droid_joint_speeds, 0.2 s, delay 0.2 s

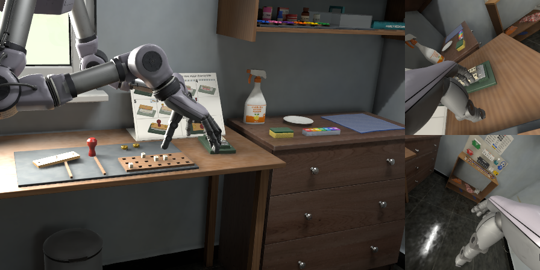R joints -19 28 129 16 -71 18, 384 -348 1072, 0 0 -100, 100 0 0, 96, tips 15 -12 123, 26 105 124, 5 106 125, -16 106 122, -40 102 103. L joints 8 9 69 -8 -43 28, 516 384 885, 0 0 -100, -92 -38 0, 68, tips 15 -5 125, 24 -88 126, 5 -89 125, -11 -40 66, -27 -38 60. Torso joints 668. Base. Camera 239 -1380 1413, 16 94 -29, 99 -15 6

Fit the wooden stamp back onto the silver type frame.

[-0.05, 0.03, 0.02, 0.00, 0.02, 0.03, 0.00, 0.000, 0.000, 0.000, 0.000, 0.000, 0.000, 0.000, 0.000, 0.000, 0.000, 0.000, 0.000, 0.000, 0.000, 0.000, -0.04, 0.00, 0.03, 0.00, 0.00, 0.01, 0.28, 0.000, 0.000, 0.000, 0.000, 0.000, 0.000, 0.000, 0.000, 0.000, 0.000, 0.000, 0.000, 0.000, 0.000, 0.000, 0.000, -0.024, -0.007, 0.00]
